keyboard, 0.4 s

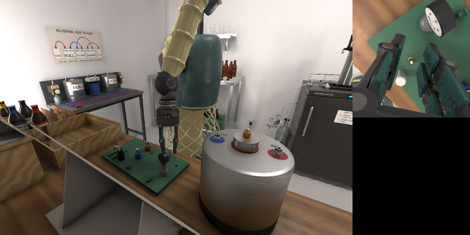R -30 326 510, 1 97 -23, -100 0 -3, 28. Camera 1219, 0 38 93, 100 1 0

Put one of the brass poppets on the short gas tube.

> d1 f17
